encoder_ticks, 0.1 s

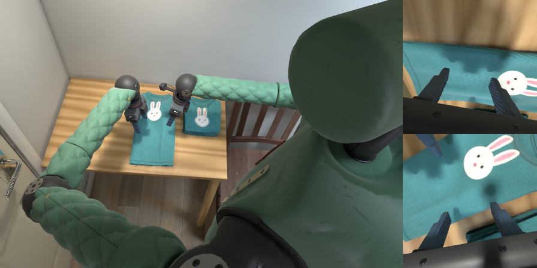R joints 9 44 -33 110 43 -76 9, 618 -287 69, 18 18 -97, 47 -88 -8, 69. L joints 55 8 -86 75 -111 82 94, 685 -175 69, -22 -6 -97, 46 -88 -5, 69. Torso joints 945. Base. Camera 124 298 1139, 27 -47 -84, -77 -63 11
2145,2549,1672,3298,2536,1187,2155,69,2668,2141,1075,2899,782,2980,3118,69,945,0,0,2048

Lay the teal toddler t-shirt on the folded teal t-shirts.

2161,2546,1632,3298,2509,1180,2103,72,2648,2137,1111,2859,803,2940,3141,72,945,0,0,2048
